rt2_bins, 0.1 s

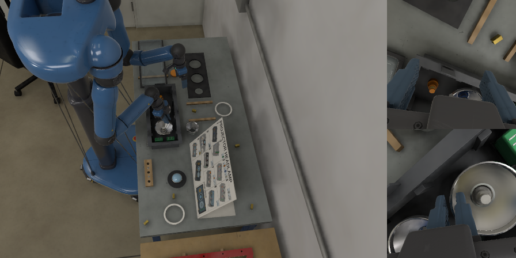R 309 -97 65, 32 -14 -94, -49 -87 -4, 14. L 409 94 171, 9 -4 -99, 26 -96 6, 86. Base. Camera 246 -1055 1587, 11 50 -86, 99 -13 6

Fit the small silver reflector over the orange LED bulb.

0 130 126 136 129 129 130 108 130 118 125 128 131 128 21 128 128 128
